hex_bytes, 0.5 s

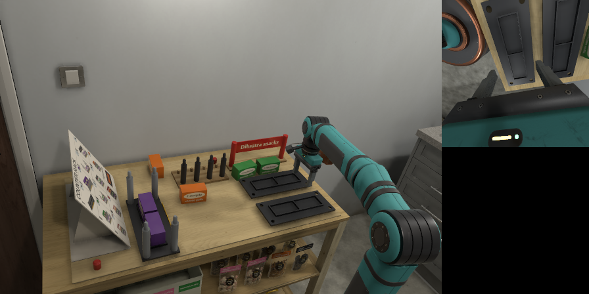R 404 803 1111, -1 100 0, -41 0 91, 82. Camera 985, 5 53 85, 100 -10 0

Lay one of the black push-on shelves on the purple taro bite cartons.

7BD7DE8057FB80B83040A
